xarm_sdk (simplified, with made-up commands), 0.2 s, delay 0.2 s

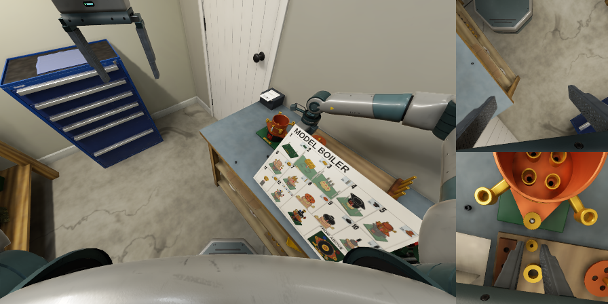R 624 -350 49, 0 0 -100, 61 -79 0, 29. L 567 276 442, 0 0 -100, -16 99 0, 128. Base. Camera 130 -1 662, 59 0 -80, 0 -100 0
right.set_servo_cartesian([624.0, -349.8, 48.5, -179.9, -0.1, 37.9])
right.set_gripper_position(192)
left.set_servo_cartesian([567.0, 275.7, 442.5, 179.9, -0.1, -171.0])
left.set_gripper_position(850)
base.move(0.0, 0.0, 0.0)

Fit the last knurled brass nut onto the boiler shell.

right.set_servo_cartesian([623.9, -350.0, 24.7, -179.9, -0.2, 37.9])
left.set_servo_cartesian([567.1, 275.6, 442.4, 179.8, -0.1, -171.0])
base.move(-0.1, 0.0, 0.0)
